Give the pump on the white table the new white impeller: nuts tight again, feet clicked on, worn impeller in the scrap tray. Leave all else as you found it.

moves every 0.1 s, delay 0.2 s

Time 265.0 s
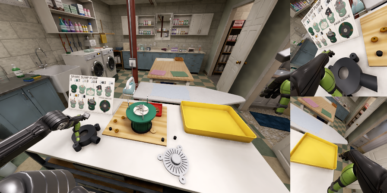C533 R618552326500600500550500587096t515488623i521606624m504606625r487607622l472604602e621528234 L404621348500600501535501406096t515536606i521370607m504370609r488369604l469375583e377577256

L501520500
L500516499501500500500e502506498
L501510498
L501504499
hold
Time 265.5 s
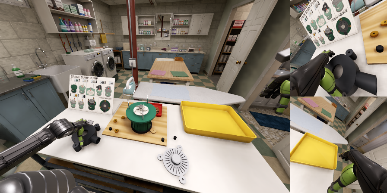C533 R618552326500600500550500587096t515488623i521606624m504606625r487607622l472604602e621528234 L404630348498600504536505407096t515536606i521370607m504370609r488369604l469375583e378579255

L500500499
Lt500492507i500512510m500512510r500512510l503509510
Lt500488510
Lt500488509i500512509m500513509r500513510l502508509
Lt501488508i500504503m500505503r500513508l501510508
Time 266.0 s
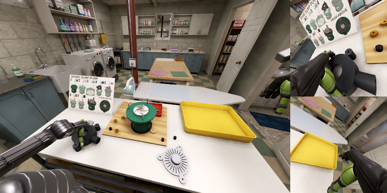C533 R618553326500600500550500587096t515488623i521606624m504606625r487607622l472604602e621528234 L405631349499600504536505407096t514535608i521376612m504376614r488375610l470380589e378579255

Lt501492506i500503501m500503500r500506504l500506505
Lt501483508i500513505m500509502r500504501
Lt502462513i499526508m500516503r500507502
Lt504444512i499536509m500522504r501511503
Lr501509503
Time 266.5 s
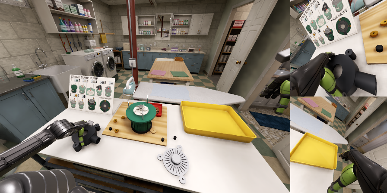C533 R618553326500600500550500587096t515488623i521606624m504606625r487607622l472604602e621528234 L405631349498600505535505407096t515527615i521381616m504380618r487384617l472392600e378579255

Lt504443507i499539509m501525505r501507502l500502501
Li499540508
Li499541509r501508502
Lt500446505
hold
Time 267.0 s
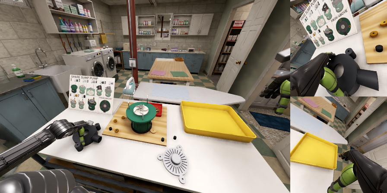C533 R618553326500600500550500587096t515488623i521606624m504606625r487607622l472604602e621528234 L404631349499600505535505407096t517521618i521382617m504382619r487387618l473396602e378579255

hold
Lt498447506i499542508m501526504
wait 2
Lt497447506m502526504
hold
L500499498
L500494498t497448506
L500488499
L501484500t496449507
L501486499
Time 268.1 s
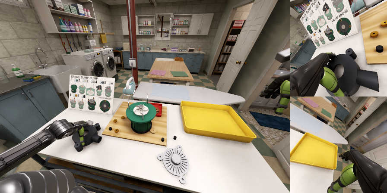C533 R618553326500600500550500587096t515488623i521606624m504606625r487607622l472604602e621528234 L404631348499600505536505407096t516521618i522383617m504383620r488388618l473397603e378579254

L501490499
hold
L501497499
Lt498449508i497540507r501507502
hold
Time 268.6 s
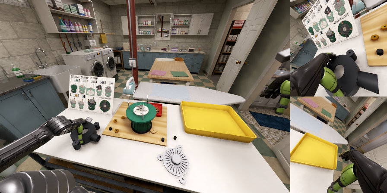C533 R618553326500600500550500587096t515488623i521606624m504606625r487607622l472604602e621528233 L405626348498600505536505407096t513523617i522384618m505384620r488388618l473397603e378578255

hold
hold
Lt499449508
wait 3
Lt500449508r501507502
hold
hold
L500495499
L500492499
L501486499t501449508i497539506e500501500
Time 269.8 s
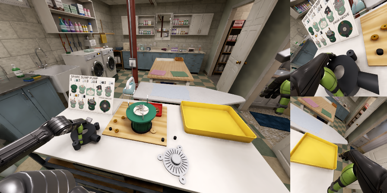C533 R618553326500600500550500587096t515488623i521606624m504606625r487607622l472604602e621528233 L405626348498600505536505407096t514524617i522385619m504385621r488389618l473396602e378578255

L502481499500499500500e500501502
L503476499e499499503
L505471500501499499500e499497506
L506469501501498499500e499497509
L507468501e499496512
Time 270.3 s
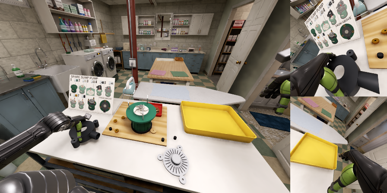C533 R619553326500600500550500587096t515488623i521606624m504606625r487607622l472604602e621528233 L405619348499600505537505407096t515524617i522385619m504385621r488390618l473396602e378577255

L509467501501499500500e499496514
L511469501501498500500
L512470502500498499500
L512472502500499499500i497539506m502524503r501507503
L511477501
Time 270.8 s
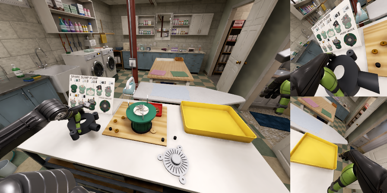C533 R619553326500600500550500587096t515488623i521606624m504606625r487607622l472604602e621528233 L410603349500600506540506408096t515524617i522385619m504385621r488390618l473396602e377575262

L510482500500499500500
L507487500r501509503
L504491499
L501494499
Lr501510503
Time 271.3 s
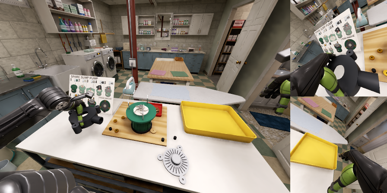C533 R618553326500600500550500587096t515488623i521606624m504606625r487607622l472604602e621528233 L415592351500600506541505409096t516525617i521385619m504386621r488390619l473395602e377571270

hold
hold
L501495498
L502492498501500500500
L504487499t497448508r502510503e501501507
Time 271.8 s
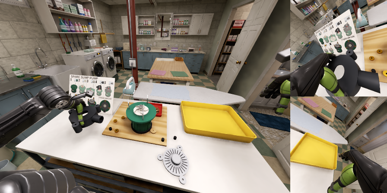C533 R618553326500600500550500587096t515488623i521606624m504606625r487607622l472604602e621528233 L415591351501600506541505409096t516525617i521385619m504386621r487391620l473395602e377571271

L507482500500499500500e502498515
L512478502500499500500
L517476503
L522475503500499500500
L526475504
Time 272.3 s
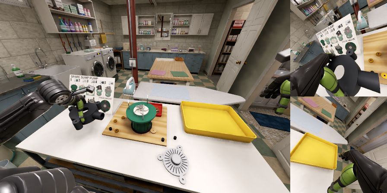C533 R618553326500600500550500587096t515488623i521606624m504606625r487607622l472604602e621528233 L418585351501600507542506409096t516525617i521386619m504386621r488391620l472395602e378570277

L528477504
L528479505501499500500t496448508i498539506m503524503
L529481505
L530482505
L531483505500499500500
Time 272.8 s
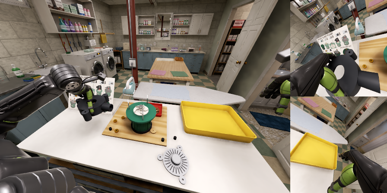C533 R618553326500600500550500587096t515488623i521606624m504606625r487607622l472604602e621528233 L432573354501600507543506410096t516525617i521386619m504386621r488391620l472395602e382559293

L532485506
L533487506501499500500
L533488506
L533490505e524480522
L533491505
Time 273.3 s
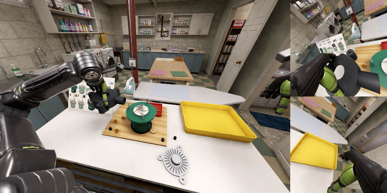C533 R618553326500600500550500587096t515488623i521606624m504606625r487607622l472604602e621528233 L450566358501600508545506411096t515525617i522386619m505386621r488390620l472395602e392548309

L533492506501499500500
L533495506e528481518
L534498506e527478514
L533499506501499500500i497540506m502525503e528476511
L533501506e529476509
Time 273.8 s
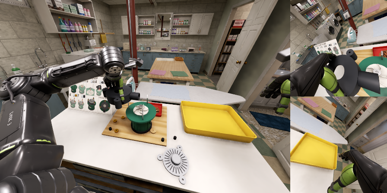C533 R618552326500600500550500587096t515488623i521606624m504606625r487607622l472604602e621528233 L468563362501600508546507411096t515525617i522386619m505386621r488390620l472395602e407538320

L532503506e529481509
L529505505501499499500e528489510
L526508505e526495510
L521507504
L516506502501500500500
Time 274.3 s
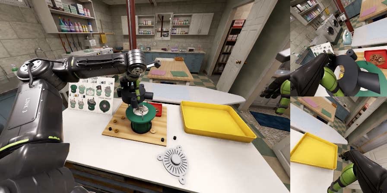C533 R618553325500600500550500587096t515488623i521606624m504606625r487607622l472604602e621528233 L486566366501600508547507412096t515525617i522386619m505386622r488390620l472395602e421527326

L510503501
L505501500
L502499499
hold
hold
